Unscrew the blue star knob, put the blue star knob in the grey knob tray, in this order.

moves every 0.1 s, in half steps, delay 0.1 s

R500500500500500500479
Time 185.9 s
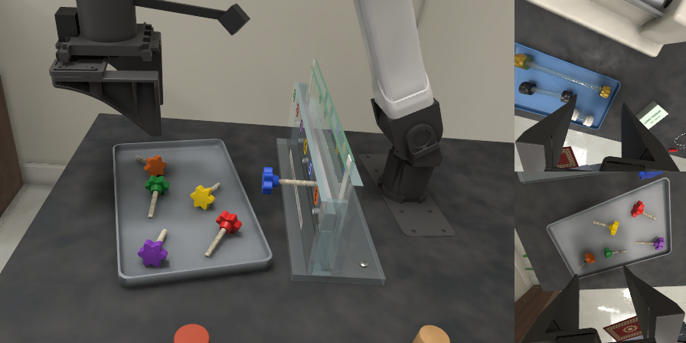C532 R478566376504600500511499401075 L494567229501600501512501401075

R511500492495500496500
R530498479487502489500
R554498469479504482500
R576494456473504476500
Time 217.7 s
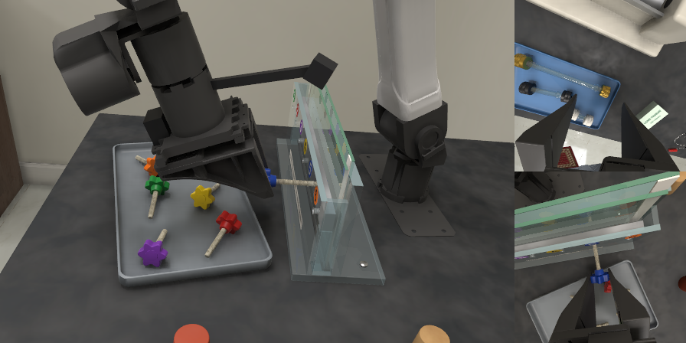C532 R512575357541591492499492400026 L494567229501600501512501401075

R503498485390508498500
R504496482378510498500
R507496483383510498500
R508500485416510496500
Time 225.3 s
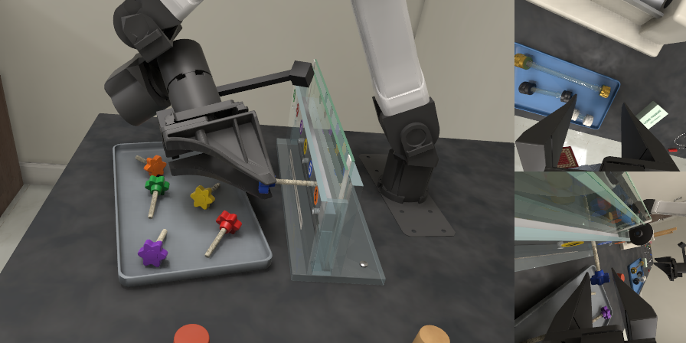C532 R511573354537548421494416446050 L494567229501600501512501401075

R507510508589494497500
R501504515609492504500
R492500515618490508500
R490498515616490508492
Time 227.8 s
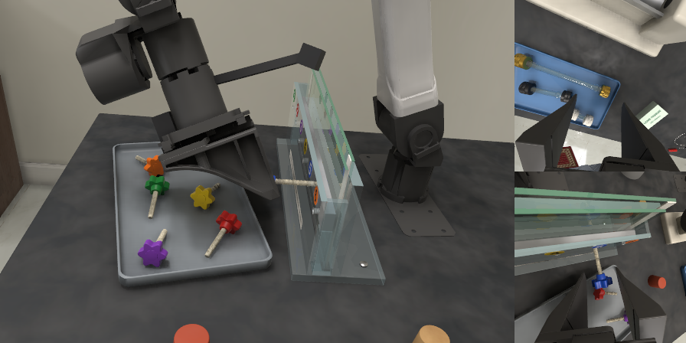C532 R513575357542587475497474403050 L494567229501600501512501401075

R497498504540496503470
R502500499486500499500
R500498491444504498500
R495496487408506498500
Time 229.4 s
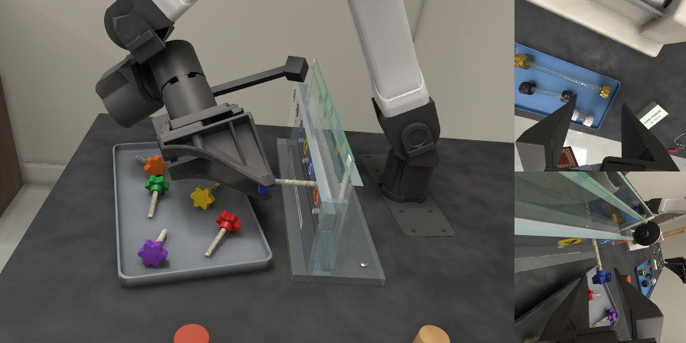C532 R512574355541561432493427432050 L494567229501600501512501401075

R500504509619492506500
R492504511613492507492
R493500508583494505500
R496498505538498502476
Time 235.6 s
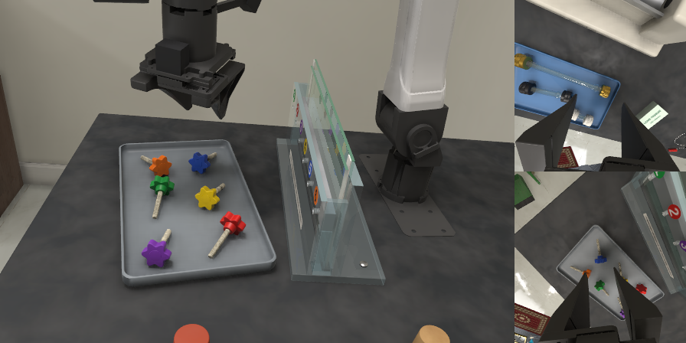C532 R492569389503600506593500463044 L494567229501600501512501401075

hold
hold
hold
hold
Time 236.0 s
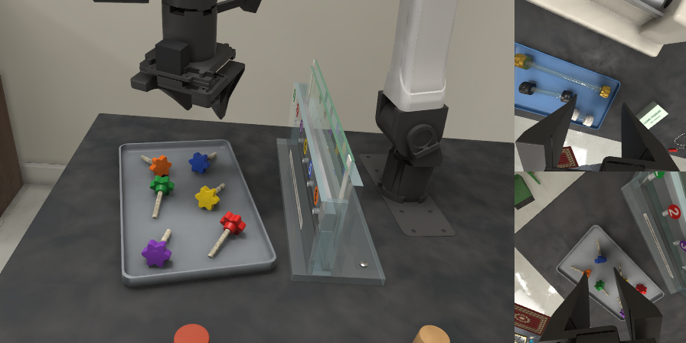C532 R492569389503600506593500463044 L494567229501600501512501401075

done
